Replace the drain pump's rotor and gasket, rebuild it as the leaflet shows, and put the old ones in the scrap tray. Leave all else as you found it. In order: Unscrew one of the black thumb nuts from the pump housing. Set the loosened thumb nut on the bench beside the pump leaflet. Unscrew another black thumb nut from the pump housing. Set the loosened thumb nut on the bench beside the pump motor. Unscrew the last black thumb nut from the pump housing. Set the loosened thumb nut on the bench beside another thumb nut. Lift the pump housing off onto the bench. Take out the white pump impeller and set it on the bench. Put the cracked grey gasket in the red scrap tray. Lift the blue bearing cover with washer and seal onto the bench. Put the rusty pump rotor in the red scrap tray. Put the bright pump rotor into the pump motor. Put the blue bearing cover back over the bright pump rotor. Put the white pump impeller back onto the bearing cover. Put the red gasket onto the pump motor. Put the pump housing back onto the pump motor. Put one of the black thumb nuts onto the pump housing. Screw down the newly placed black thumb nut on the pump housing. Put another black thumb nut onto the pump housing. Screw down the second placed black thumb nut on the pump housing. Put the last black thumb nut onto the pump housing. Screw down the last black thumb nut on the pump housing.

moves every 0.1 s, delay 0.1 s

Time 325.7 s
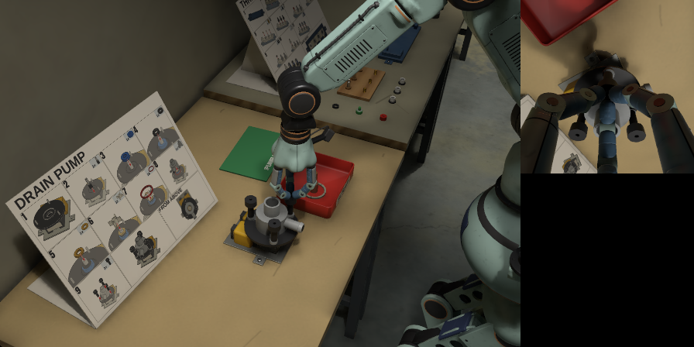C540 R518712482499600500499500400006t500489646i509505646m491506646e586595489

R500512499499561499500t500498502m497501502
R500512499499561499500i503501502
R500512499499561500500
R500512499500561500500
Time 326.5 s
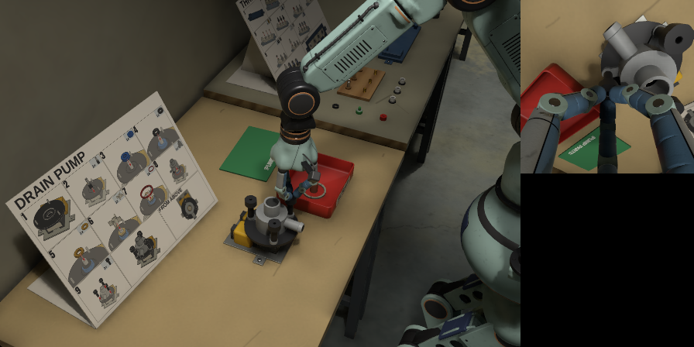C540 R518712482500600501403500523006t500489647i509506646m491506647e585595489

R499512500500561500500m495500501
R499512500500561500500
R500512500500562500500m495501502
R500511500500561500500t500497502
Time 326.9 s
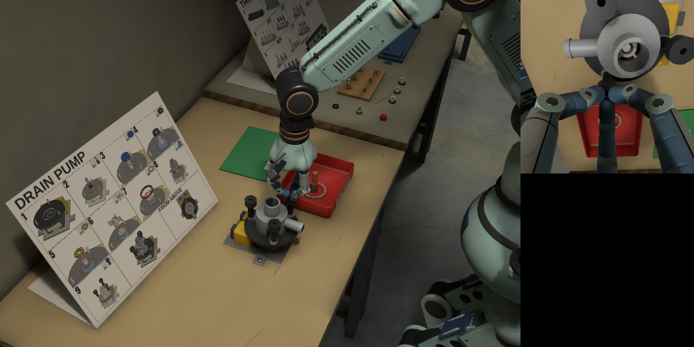C540 R518712482500600500457500590006t500488646i509505646m490505646e585596489

R500511500500561500500i505502503
R500511500500561500500t500497503
R500511500500561499500i506502503m495502503
R500512500500561499500
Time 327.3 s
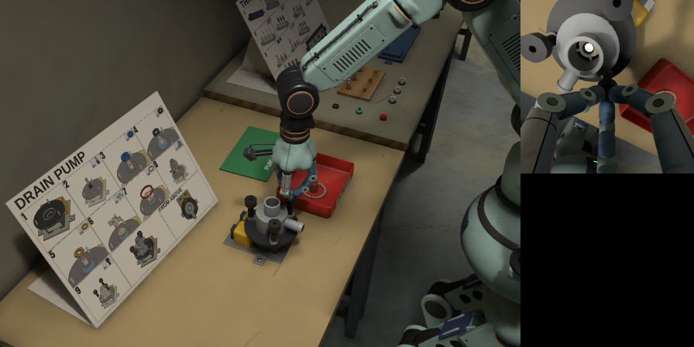C540 R518712482500600500544501590006t500489646i509505646m490505646e585595489

R500511500501557499500i506502503
R501504500501536499500t500495503
R501497500500514499500m494501503
R500497501t500495502i505502502
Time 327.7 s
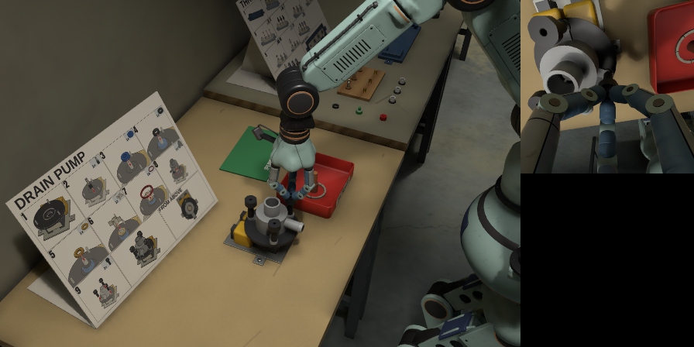C540 R518712482500600500593500537007t500489647i510505647m490506647e586595489

R500498501t500500499i501500500m500500499
Rt500503498i497499498m504499498
Ri496499498
R500500499500496500500t500502499
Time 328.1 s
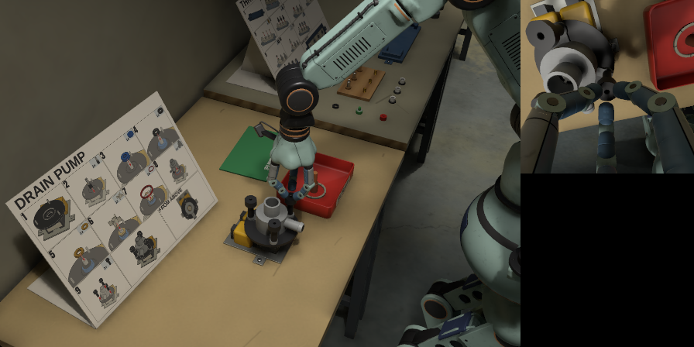C540 R518711482500600500594500534014t500486648i514507648m487506648e586595489

R500500500500475500500
R500500500500453500500
R500501500500442500500
R500501500500441500500
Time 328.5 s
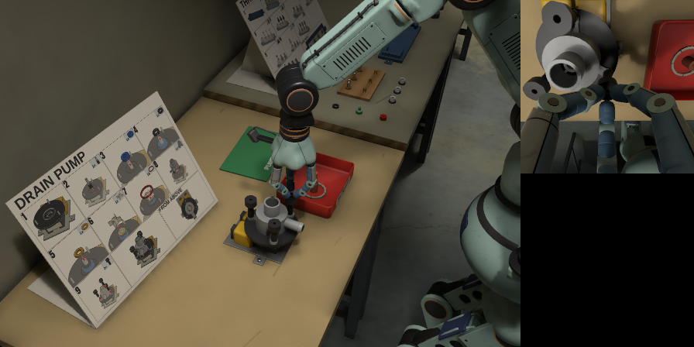C540 R518711482500600500576500565009t500488647i511506647m489506647e586595489

R500501500500440500500
R500500500500440500500
R500500500500440500500
R500500500500440500500
